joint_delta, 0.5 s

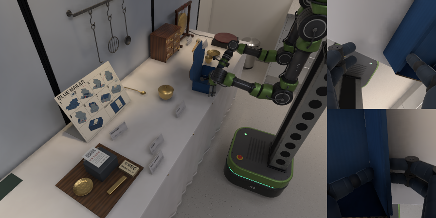R joints -3 -5 101 41 -79 84, 500 -131 32, 32 1 -95, 1 -100 -1, 17, tips 0 -17 127, 12 16 129, -12 16 129. L joints 4 -6 107 52 -78 111, 478 126 78, 13 -25 -96, 42 -86 29, 79, tips 0 49 146, 12 -47 146, -12 -47 146. Torso joints 618. Base. Camera 264 1371 1006, 30 -68 -67, -91 -41 1

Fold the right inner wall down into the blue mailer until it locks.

R500500496497505502483t500512493i500490496m500490496 L487505483465505513485t500482500i500500500m500500500 T499 B500500500
